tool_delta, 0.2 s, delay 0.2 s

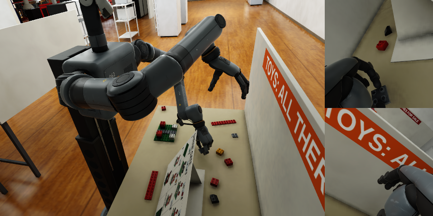R 205 368 652, 0 100 0, 93 0 -37, 96, tips 17 -13 122, 29 106 123, 6 107 125, -18 107 121. L 146 809 784, -2 100 -1, -46 0 89, 14, tips 17 -25 108, 26 -66 109, 6 -44 64, -13 -41 57. Base. Camera 1606, -5 55 84, 100 9 0

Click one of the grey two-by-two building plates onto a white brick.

R500499500500500500500 L503604490500504456486t501495498i500506498m500499499r500500500 B500500500
